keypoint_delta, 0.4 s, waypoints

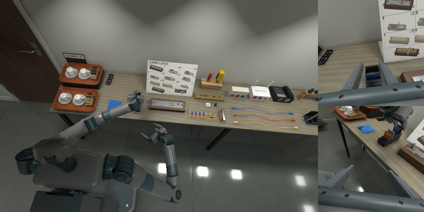R 2 1381 556, -50 66 56, 74 0 67, 118. L -100 1339 879, 5 57 82, 100 0 -7, 54. Base. Camera 1427, 5 87 49, 100 -6 0

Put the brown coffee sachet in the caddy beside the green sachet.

R500500500 L500500500493499500505499499 B500500500
